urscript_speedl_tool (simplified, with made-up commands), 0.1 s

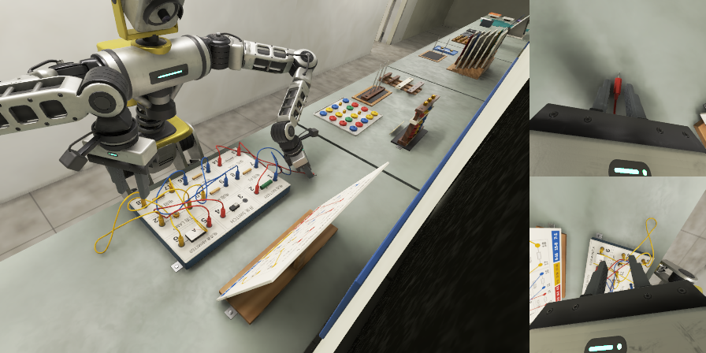R -222 426 401, 0 100 0, -98 0 21, 38. L 230 648 762, 59 81 8, 15 -1 -99, 26. Base. Camera 1470, 7 67 74, 99 -11 0

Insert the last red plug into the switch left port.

right: speedl(in_tool([0.000, 0.000, 0.000, 0.00, 0.00, 0.00]), a=5)
right: rq_move(168)
left: speedl(in_tool([0.000, 0.000, 0.000, 0.00, 0.00, 0.00]), a=5)
left: rq_move(255)
set_base([0.000, 0.000, 0.00])
